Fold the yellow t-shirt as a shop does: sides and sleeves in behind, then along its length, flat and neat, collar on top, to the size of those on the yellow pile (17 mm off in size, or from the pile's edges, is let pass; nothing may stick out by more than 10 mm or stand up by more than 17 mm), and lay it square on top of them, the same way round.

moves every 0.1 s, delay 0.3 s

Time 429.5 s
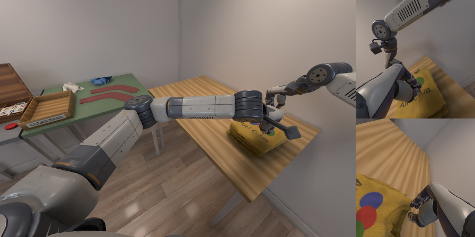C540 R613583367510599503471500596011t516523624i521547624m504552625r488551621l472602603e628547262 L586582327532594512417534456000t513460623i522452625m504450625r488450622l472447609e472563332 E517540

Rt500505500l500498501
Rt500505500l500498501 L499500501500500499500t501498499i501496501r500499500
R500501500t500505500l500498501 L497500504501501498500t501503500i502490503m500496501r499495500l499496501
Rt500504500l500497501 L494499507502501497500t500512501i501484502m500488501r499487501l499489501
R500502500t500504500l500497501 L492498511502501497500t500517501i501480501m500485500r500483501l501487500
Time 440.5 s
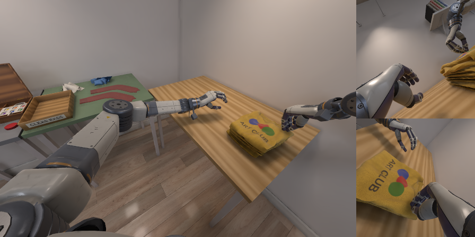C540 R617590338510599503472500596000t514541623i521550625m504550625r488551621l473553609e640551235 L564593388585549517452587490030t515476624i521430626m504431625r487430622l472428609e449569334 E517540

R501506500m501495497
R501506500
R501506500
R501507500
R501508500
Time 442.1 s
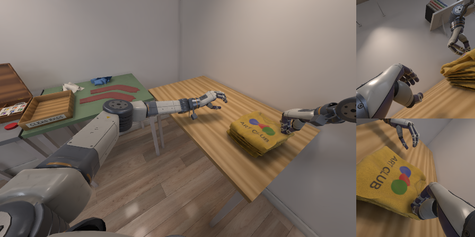C540 R618594338510599503472500596000t512542623i518548625m504549625r488547621l472549609e640553234 L564593388585549517452587490030t515476624i521430626m504431625r487430622l472428609e449569334 E517540

R498500502
R498501503
hold
R498501502
R498500502
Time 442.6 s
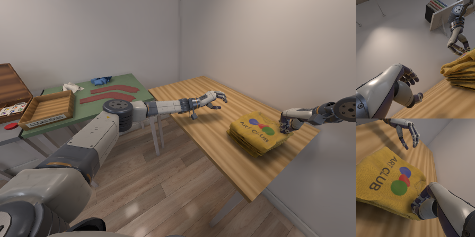C540 R617594339510599503472500596000t512541624i518548625m504549625r488547621l472549609e640553235 L564593388585549517452587490030t515476624i521430626m504431625r487430622l472428609e449569334 E517540

hold
R500501501
hold
hold
R500497500
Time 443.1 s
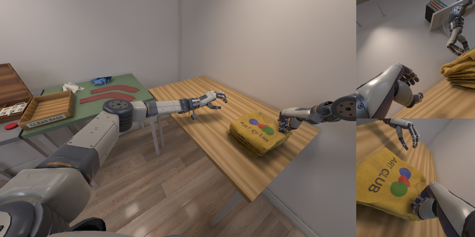C540 R616594340510599503472500596000t512541624i518548625m504549625r488547621l472549609e640553236 L564593388585549517452587490030t515476624i521430626m504431625r487430622l472428609e449569334 E517540

R500494500
R500491501
R500491501
R500491500
R500492500m500495497
R500494500
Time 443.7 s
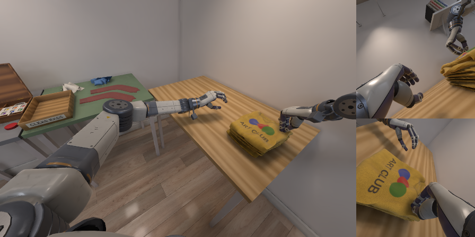C540 R616592340510599503472500596000t512542624i518548625m504549625r488547621l472549609e640552236 L564593388585549517452587490030t515476624i521430626m504431625r487430622l472428609e449569334 E517540

R500498500
hold
Rt505516494i502493497m501497498r500504500l500504500
hold
Rt505514495i501495498m501498498r500504501l500504500
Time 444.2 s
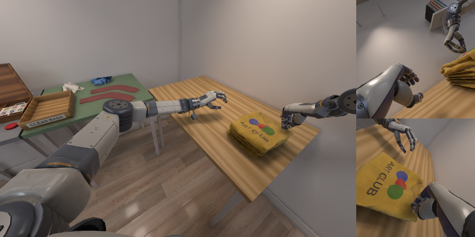C540 R616588340510599503472500596000t511542623i518548625m504549625r488547621l472549609e640551237 L564593388585549517452587490030t515476624i521430626m504431625r487430622l472428609e449569334 E517540

R498499501499499500500t502496501i501511503m499513503r498516504l497511502
R497497501498499500500t501466504i503536505m499534504r499538504l495533501
R495496502498499501500t499449500i502549501m500551500r500543501l499542496
R495496502498499501500t501454497i500545497r501537496
R494495502498499501500t502475496i499526495l502515495
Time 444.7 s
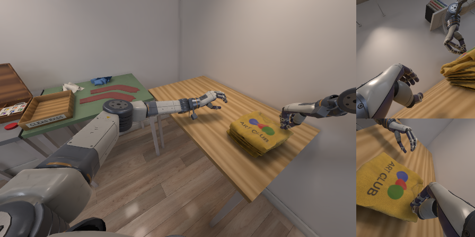C540 R616588340510599502471501596000t513541624i521552626m504557627r487560624l471559611e640551237 L564593388585549517452587490030t515476624i521430626m504431625r487430622l472428609e449569334 E517540

R493494503497499501500i499511497m500507498l502510495
R492494504496499501500i499503499
R492495504496498500500t501501500i499500500
R491495504497498500500t500501500
R491494504497499501500
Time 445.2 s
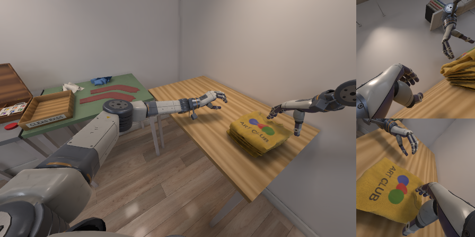C540 R612586341508600498470505595096t515489623i522605625m504604626r487605622l471601604e638550241 L564593388585549517452587490030t515476624i521430626m504431625r487430622l472428609e449569334 E517540

R490494505496499501500
R489495506495498501500
R488496506495498501500
R489496506495498501500e492492515
R489496507496498500500
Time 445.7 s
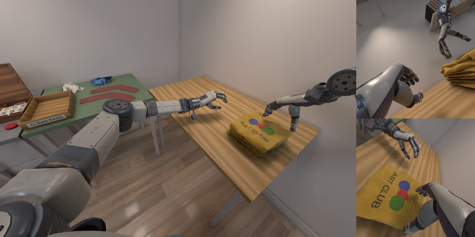C540 R608583343507599491467511594096t515490623i521604625m504604625r487605622l472602603e636548247 L564593388585549517452587490030t515476624i521430626m504431625r487430622l472428609e449569334 E517540

R488497508496498500500
R487498509495498500500
R486498509494498500500
R484498510494498500500
R484499511494498500500
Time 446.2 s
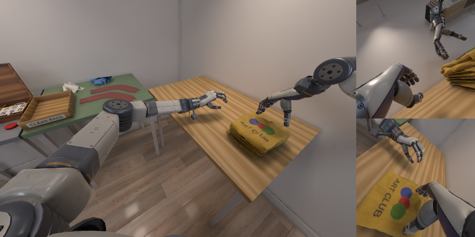C540 R601581347507598483463518591096t515490623i521604625m504604625r487605622l472602603e632545256 L564592388585549517452587490030t515476624i521430626m504431625r487430622l472428609e449568334 E517540

R485499511494498499500
R485499511495498499500
R486499510495498500500
R488500510495498500500
R490500509496499499500
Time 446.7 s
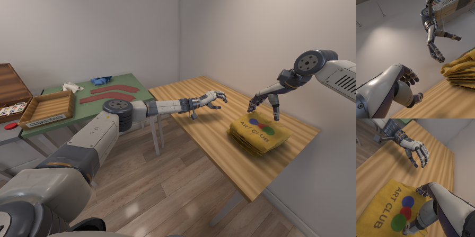C540 R593580352508596472460529587096t515490623i521604625m504604625r487605622l472602603e624543267 L564592388585549517452587490030t515476624i521430626m504431625r487430622l472428609e449568334 E517540

R491501507497499499500
R493504507498499500500
R494507506498499500500
R495509506498499500500
R496510504498500500500
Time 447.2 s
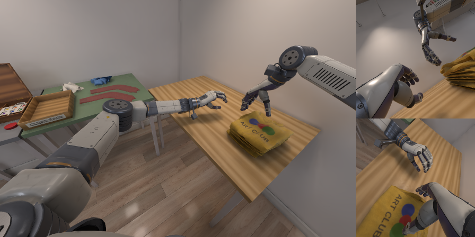C540 R588580356509593466458535584096t515490623i521604625m504604625r487605622l472602603e616542276 L564592388585549517452587490030t515476624i521430626m504431625r487430622l472428609e449568334 E517540

R498510503499500500500
R499509501e500502501
R500508500e501499500
R500507499
R500506500
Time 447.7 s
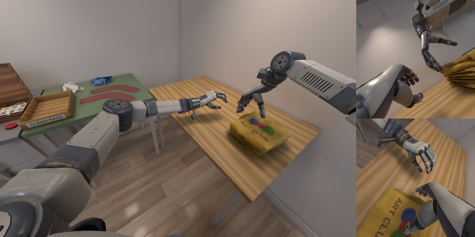C540 R586585358510592463457537582096t515490623i521604625m504604625r487605622l472602603e613544279 L564592388585549517452587490030t515476624i521430626m504431625r487430622l472428609e449568334 E517540

R500506500
R501505499
R501504499
hold
hold
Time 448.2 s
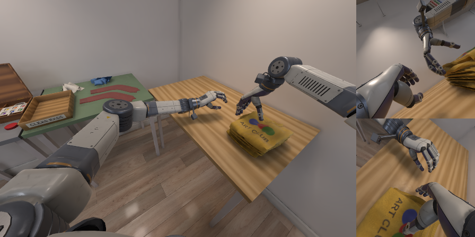C540 R586588358510592463457537582096t515490623i521604625m504604625r487605622l472602603e613545279 L564593388585549517452587490030t515476624i521430626m504431625r487430622l472428609e449569334 E517540

R500500500
R501500498
R502500496
R503500495
R503500496
R502500496
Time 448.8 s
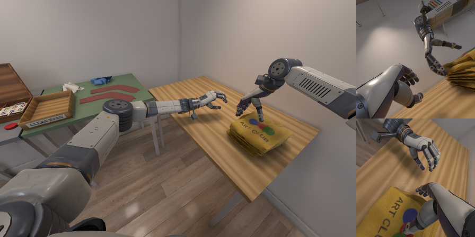C540 R586589357510592463457537582096t515490623i521604625m504604625r487605622l472602603e614545278 L564593388585549517452587490030t515476624i521430626m504431625r487430622l472428609e449569334 E517540

R502500496
R502500496
R503500496
R503500495
R502500495
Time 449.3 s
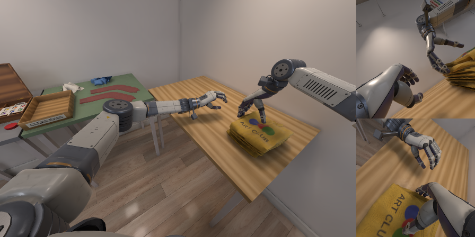C540 R587589355510592463457537582096t515490623i521604625m504604625r487605622l472602603e616545276 L564593388585549517452587490030t515476624i521430626m504431625r487430622l472428609e449569334 E517540

R502500496
R503500496
R503500496
R502500495
R502500495
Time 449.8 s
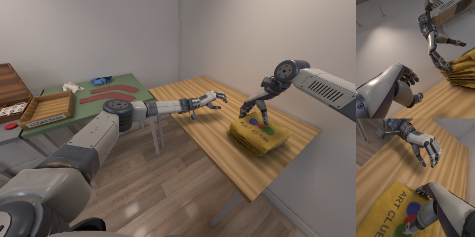C540 R589589353510592463457537582096t515490623i521604625m504604625r487605622l472602603e618546274 L564593388585549517452587490030t515476624i521430626m504431625r487430622l472428609e449569334 E517540

R502500496
R502500498
hold
hold
hold
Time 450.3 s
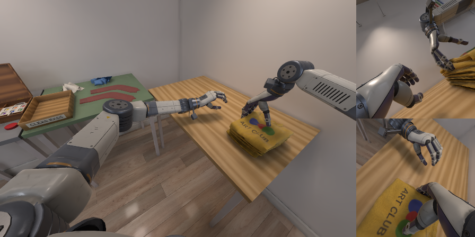C540 R590589351510592463457537582096t515490623i521604625m504604625r487605622l472602603e620546272 L564593388585549517452587490030t515476624i521430626m504431625r487430622l472428609e449569334 E517540

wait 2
R500501499
R501501499500501500500
R501501499
R501501499
R501501498
R501501498499500500500
hold
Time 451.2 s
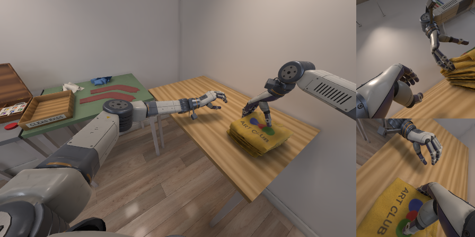C540 R590589350509592463458537583096t515490623i521604625m504605625r487605622l472602603e621546272 L564593388585549517452587490030t515476624i521430626m504431625r487430622l472428609e449569334 E517540

hold
hold
Rm500499500
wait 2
Rm500498501
hold
R501501499
R501501498
R502501497
hold
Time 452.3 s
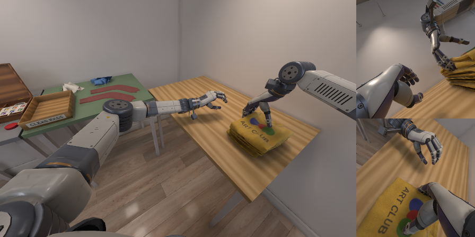C540 R591589350509592463458537582096t515490623i521604625m504605625r487605622l472602603e621546271 L564593388585549517452587490030t515476624i521430626m504431625r487430622l472428609e449569334 E517540

R502501498
hold
R501501499
hold
hold
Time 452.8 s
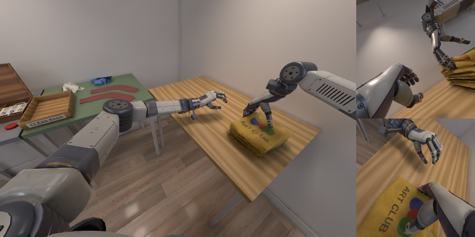C540 R591589349509592463457537582096t515490623i521604625m504604625r487605622l472602603e622546270 L564593388585549517452587490030t515476624i521430626m504431625r487430622l472428609e449569334 E517540

R500499500
R499497501500499499500
R497496505
R495495508
R494495510m500501499
R493494510
R493492511m500501500
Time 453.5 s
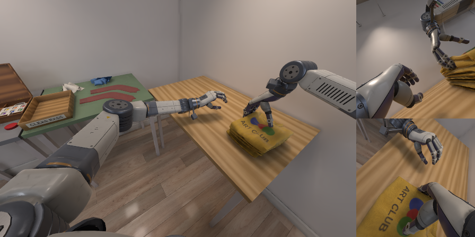C540 R591589350510592463457538582096t515490623i521604625m504603626r487605622l472602603e621546271 L564593388585549517452587490030t515476624i521430626m504431625r487430622l472428609e449569334 E517540

R493490510
R495488508
R497487505
R498487503
R498487503
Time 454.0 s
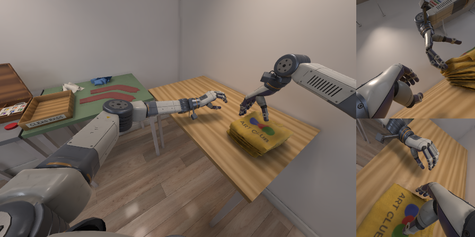C540 R587585355510592463457538582096t515490623i521604625m504604625r487605622l472602603e616544276 L564593388585549517452587490030t515476624i521430626m504431625r487430622l472428609e449569334 E517540

R499488502
R499488501e496491501
R499490501
R500492501
R500496500
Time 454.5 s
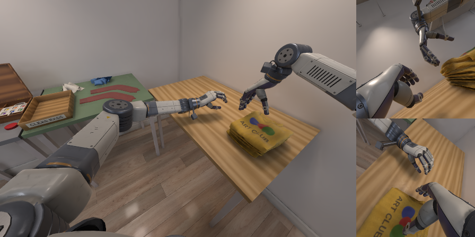C540 R586578357510592463457538582096t515490623i521604625m504604626r487605622l472602603e613541279 L564593388585549517452587490030t515476624i521430626m504431625r487430622l472428609e449569334 E517540

hold
hold
hold
R502501498
R505502495
R507504493
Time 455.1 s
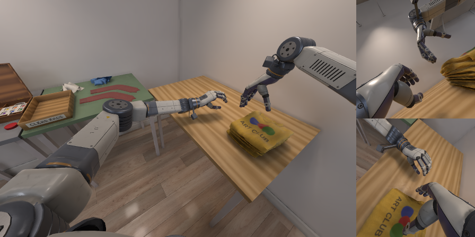C540 R586574357510592463457538582096t515490623i521604625m504604626r487605622l472602603e612538279 L564592388585549517452587490030t515476624i521430626m504431625r487430622l472428609e449568334 E517540

R507504491500500501500
R508505490
R509505489
R509505489500501500500
R508504490
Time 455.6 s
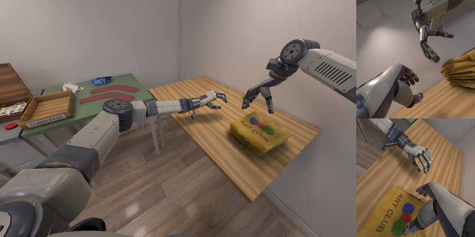C540 R588576354510592463457538582096t515490623i521604625m504604626r487605622l472602603e615539276 L564592388585549517452587490030t515476624i521430626m504431625r487430622l472428609e449568334 E517540

R507503492
R506503494
hold
hold
hold
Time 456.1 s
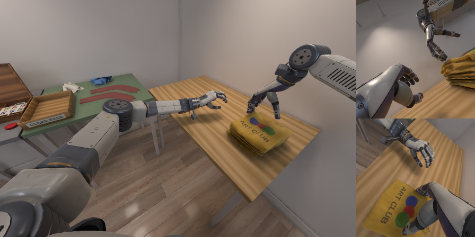C540 R593578349509592463458537582096t515490623i521604625m504604626r487605622l472602603e621541271 L564592388585549517452587490030t515476624i521430626m504431625r487430622l472428609e449568334 E517540

R500501500
R500503500
R500504500
R500505500
R500505500
R500505500
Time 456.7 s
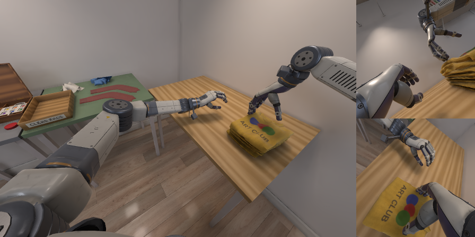C540 R593579348509592463457537582096t515490623i521604625m504604626r487605622l472602603e621542270 L564592388585549517452587490030t515476624i521430626m504431625r487430622l472428609e449568334 E517540

R500504500
R500504500
R500504500
R500505500
R500505500
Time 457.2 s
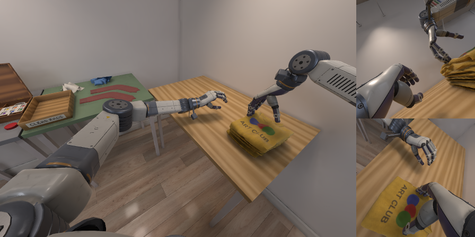C540 R593582348509592463457538582096t515490623i521604625m504604626r487605622l472602603e622543270 L564592388585549517452587490030t515476624i521430626m504431625r487430622l472428609e449568334 E517540

R500504500
R500504500e501498498
R500505500
R500505500
R500505500
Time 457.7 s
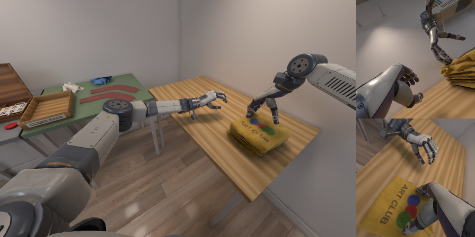C540 R593584348509592463458537582096t515490623i521604625m504604626r487605622l472602603e622544270 L564592388585549517452587490030t515476624i521430626m504431625r487430622l472428609e449568334 E517540

R500504500
hold
hold
Rr501500500
hold
